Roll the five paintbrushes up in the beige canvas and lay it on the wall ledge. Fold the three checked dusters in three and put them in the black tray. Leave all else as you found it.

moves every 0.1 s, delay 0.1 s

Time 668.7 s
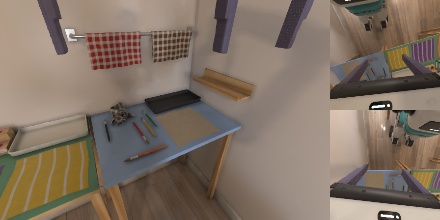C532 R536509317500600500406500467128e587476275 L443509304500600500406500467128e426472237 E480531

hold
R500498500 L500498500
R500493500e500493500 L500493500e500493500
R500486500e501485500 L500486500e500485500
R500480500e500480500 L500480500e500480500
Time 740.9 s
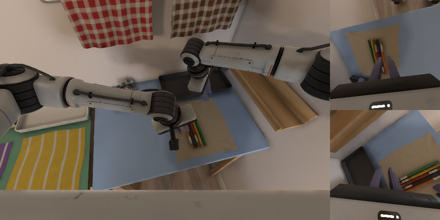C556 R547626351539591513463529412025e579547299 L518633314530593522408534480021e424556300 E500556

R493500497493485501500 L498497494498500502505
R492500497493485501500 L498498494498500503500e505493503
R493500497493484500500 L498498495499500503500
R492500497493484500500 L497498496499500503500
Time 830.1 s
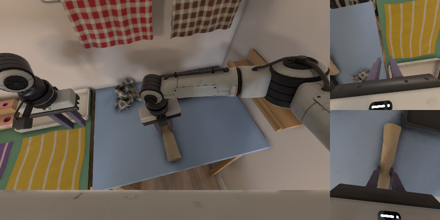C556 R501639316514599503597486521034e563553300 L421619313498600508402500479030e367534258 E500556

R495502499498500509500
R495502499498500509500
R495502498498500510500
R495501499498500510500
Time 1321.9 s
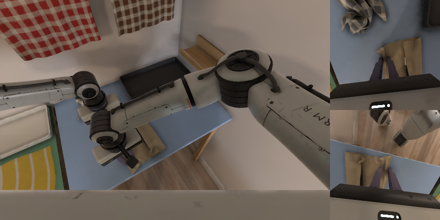C555 R465641291500600500418500443022e534547301 L444641325499600502584500554017e385550283 E500556

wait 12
L499505499
hold
L498504498
R500502500
hold
hold
R501501501
hold
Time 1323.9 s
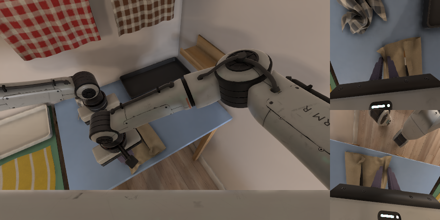C555 R465641291500600500418500443017e534547301 L444641325499600502584499554017e385550283 E500556

R500501500
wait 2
R500502500
hold
R500501500
hold
R500501500500500500495 L499504499499500501494
hold
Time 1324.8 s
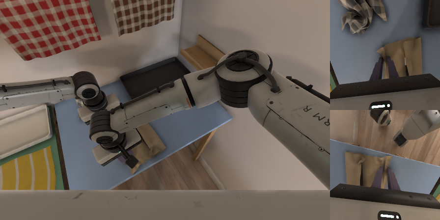C555 R465641291500600500418500443017e534547301 L444641325499600502584499554017e385550283 E500556

hold
hold
hold
hold
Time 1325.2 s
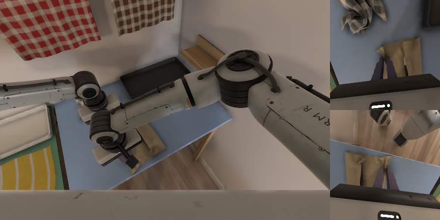C555 R465641291500600500418500443012e534547301 L444641325499600502584500554012e386550283 E500556

R500502501
hold
hold
R500501500
L498505498
hold
L498504498
hold
hold
R500502501
hold
R500501500
L498505499
hold
hold
L498504499
hold
R500502501
hold
R500501500
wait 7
R500502501
L498505499
R500501501
L498504499
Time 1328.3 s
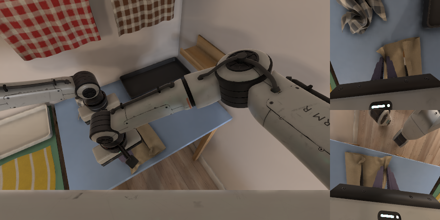C555 R465641291500600500418500443012e534547301 L444641325499600502584500554012e385550283 E500556

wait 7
R500502500
L498505499
R500501501
L498504499
hold
hold
R500502500500500500494 L498504499500500500494
R500501500500500500494 L498504499500500500494
R500501501500500500494 L498504499499500501494
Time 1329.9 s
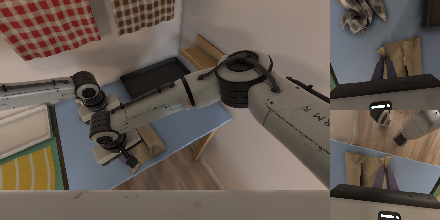C555 R465641291500600500418500443012e534547301 L444641325500600502584499554012e385550283 E500556

L498505498499500501495
hold
R500502500500500500495 L498504498
hold
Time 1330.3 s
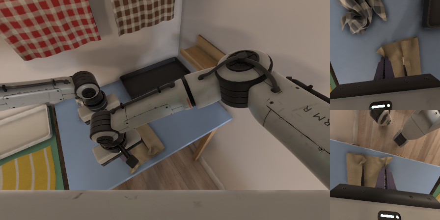C555 R465641291500600500418500443002e534547301 L444641325500600502584499554003e385550283 E500556

hold
R500501500
hold
hold
hold
hold
R500502500
hold
R500501500
hold
hold
R500502500
hold
R500501500
hold
hold
hold
R500502500
hold
hold
R500501500
hold
hold
hold
R500502500
hold
R500501500
hold
hold
hold
R500502500
hold
L499503499
R500501500 L499504499
hold
hold
hold
hold
R500502500
L498503499
hold
R500501500 L499504499
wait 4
L499503499
R500502500
hold
L499504499
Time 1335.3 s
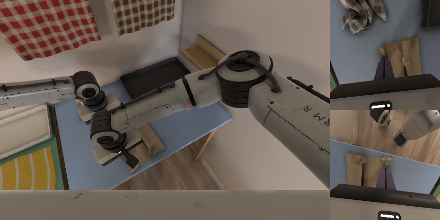C555 R465641291500600500418500443002e534547301 L444641325499600502584500554002e385550283 E500556

hold
hold
L499503499500500501511
hold
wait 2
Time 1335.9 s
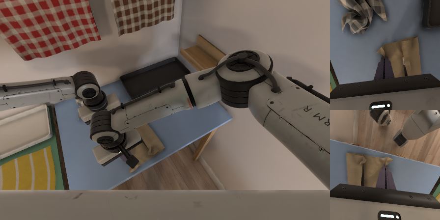C555 R465641291500600500418500443002e534547301 L444641325499600502584500554002e385550283 E500556

hold
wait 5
L499503499499500500493
L499503499499500500493
L499503499500500500493
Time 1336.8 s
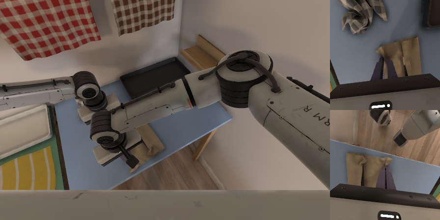C555 R465641291500600500418500443002e534547301 L443641325499600502584500554013e385550283 E500556

L499503499500500501495
hold
hold
hold
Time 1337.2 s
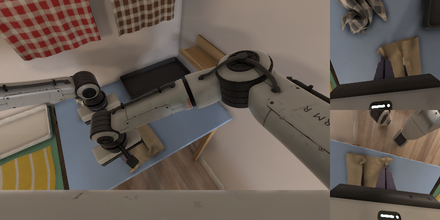C555 R465641291500600500418500443002e534547301 L444641325499600502584500554003e385550283 E500556

hold
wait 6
R500500501 L500502500
R501498501 L500500500
R502495502500501500500 L501497501
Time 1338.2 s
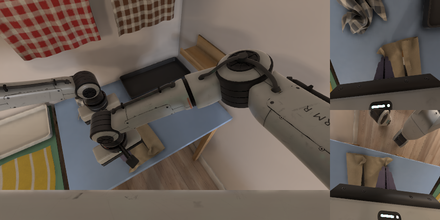C555 R465641291500600500418500443002e535547301 L444641325499600502584500554002e386550283 E500556

R503492503 L503492502
R504489503 L505489503501500500500
R505489503 L505490504
R505490504 L505491504
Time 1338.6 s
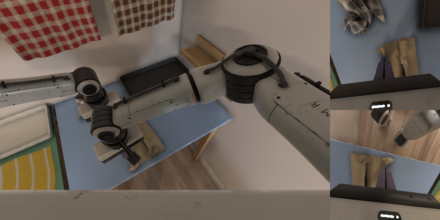C556 R467637292500600500417500444002e537545302 L445638325498600502584500554002e386549284 E500556

R506490505 L505492504500499500500
R507491505 L505492504500498500500
R507492505499499500500 L506493505
R507492505 L506494505500499500500
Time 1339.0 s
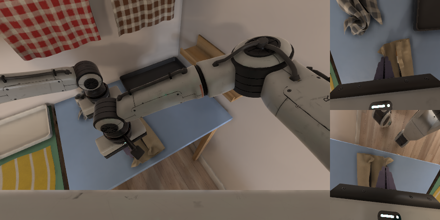C556 R470633294500600500417500444002e540542303 L447634327498600502583500555002e387548285 E500556

R507492505500499500500 L506494504
R507493506500499499500 L506494504500499500500
R507493506500499499500 L506495505
R508494506501499499500 L507497506501499500500
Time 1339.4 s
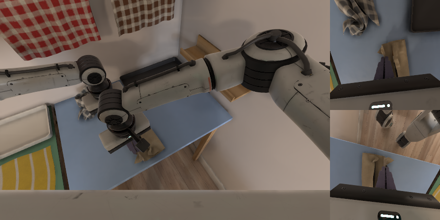C556 R473630296500600499418500442002e544540304 L450631329498600502583500556002e390548287 E500556

R509496506 L508497506501498500500
R509497507500499499500 L508498506501498499500
R509498507500498499500 L508499506
R509498507 L508499506501499499500
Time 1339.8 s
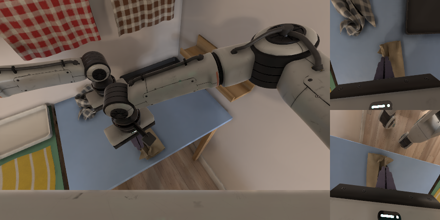C556 R477628299502600500419501441002e547538305 L453630332499600503581499558002e392548289 E500556

R510498507501499499500e506494501 L508499506501499499500
R510499507501499499500e505494501 L508499506501499499500
R509500507501499499500 L508500506
R509502507501499499500 L508502506501499499500
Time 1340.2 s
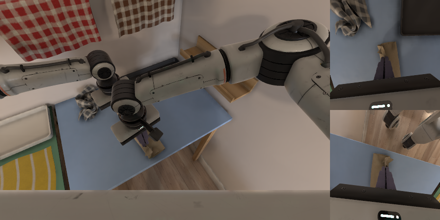C555 R481628302503600502421503439002e550537306 L457631335500600504580497559002e395548291 E500556

R509503507501499499500 L507502505
R509506506 L506504504501499499500
R508506506501499499500 L506504505
R508506506 L506504505501500499500
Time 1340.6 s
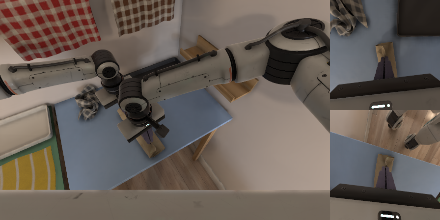C556 R485629305504600503421505438002e553537306 L460632337501600506580496560002e397549293 E500556

R509506506501500499500 L506504505501499499500
R509507506501500499500 L506504505501499499500
R508507506501499499500 L506504505
R507506506 L506505504501499499500
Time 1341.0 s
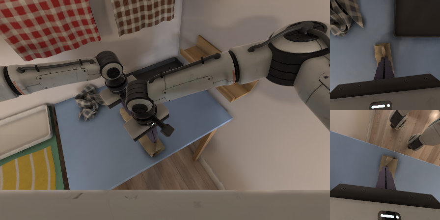C556 R489632308505600504422507438002e555538306 L463633339502600507579494561002e399550294 E500556

R506506505501499499500 L507505504
R507506505 L507505505501499499500
R507505505501499499500 L507504506
R509504506 L508503506501500499500
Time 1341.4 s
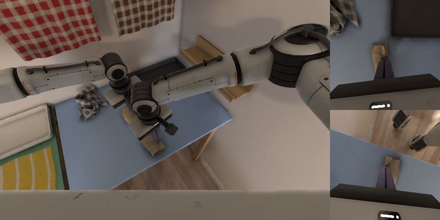C556 R492635310506600505423508437002e557539306 L466636341504600508578492562002e402552295 E500556

R509503507 L509502507501499498500
R509502507500500499500 L510501507
R508501506 L508500506
R506500504501500499500 L505500504
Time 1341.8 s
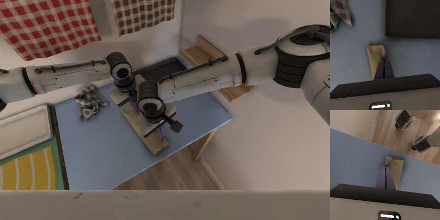C556 R496636313507600506423509437002e559539306 L470636344505599508577491563002e405553296 E500556

R504499503 L504500503
hold
hold
hold
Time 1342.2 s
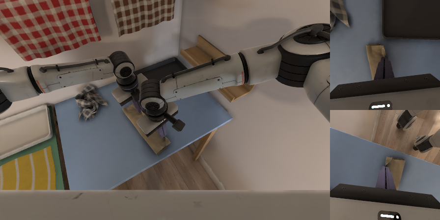C556 R497636314508599507423510437002e560539306 L471636345505599509577490563002e407553297 E500556

hold
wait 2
L500500501
R501500501 L501499501
R502500502 L502499502501500499500
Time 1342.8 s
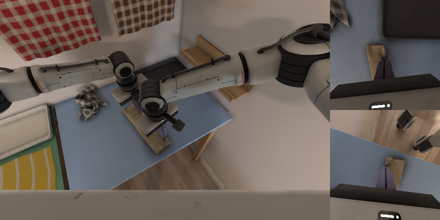C556 R497636314508599507423510437002e560539306 L471636345505599509577490563002e407553297 E500556

R503500502 L503499503
R504500503501500499500 L504499503501500499500
R505499503 L505499503
R505499503e502495500 L505499503501501499500
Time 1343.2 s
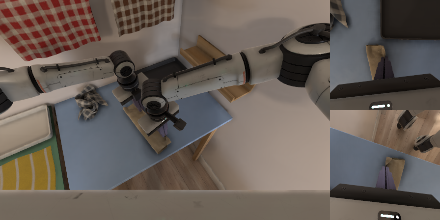C556 R498636315509599507423511437002e561539306 L472636346507599510577489562002e408553297 E500556

R505499504501500499500 L505499503
R504500504 L505499504501500499500
R504500503 L505499504
R504499503 L504499503501500499500
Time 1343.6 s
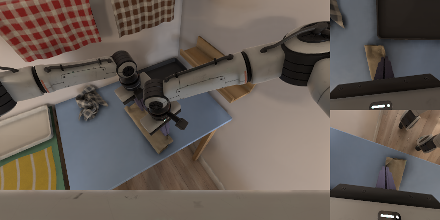C555 R498639316510599508424513436002e560541306 L472639346508599511577487563002e408557296 E500556

R503499502501500499500 L503499502
R502500501 L502499502
R502500501
L501500501
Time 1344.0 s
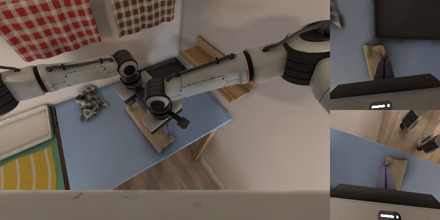C556 R502636318511599509424514437002e562538306 L476636349509599512577486562002e410554298 E500556

L501500500
hold
hold
hold
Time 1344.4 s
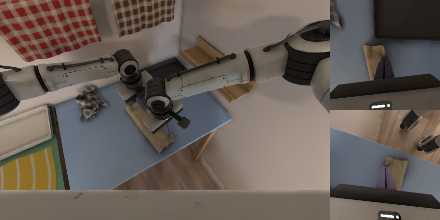C556 R502636318511599509424514437002e563538306 L476636349509599512577486562002e410554298 E500556

hold
R499501500499499501500 L500501500
R499503500 L500503500499500501500
R500504500499500502500 L500504500498500502500
R500504500498500502500 L500504499498500502500
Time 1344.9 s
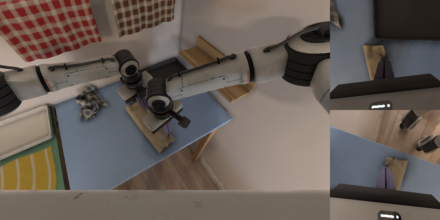C556 R502637318509599508424512436002e563538306 L476637349508599511578487562002e411554298 E500556

R500504499498500502500 L499505499498500502500
R499505499498500502500 L499506499498500503500
R499506499498500503500 L499506500498500503500
R499505499497500503500 L499505499498500503500
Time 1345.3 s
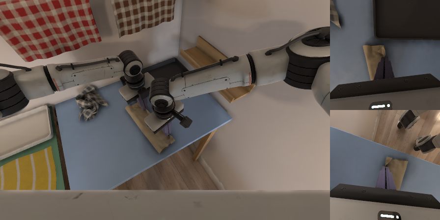C556 R502639317506600505424508436002e565540306 L476639348504600507578492562002e414555299 E500556

R498505499497500503500 L498505498498500503500
R498505499498500503500 L498505499498499503500
R499505499498500503500 L498505499498499503500
R499503499 L499503499498500502500
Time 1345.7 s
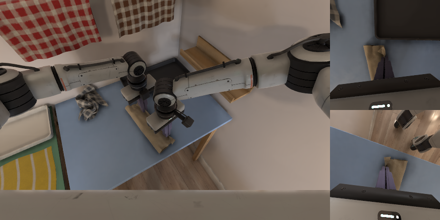C556 R501641317501600501423502436002e567542305 L475641348499600504578498563002e418556300 E500556

R499502499499500501500 L499502499
hold
hold
hold
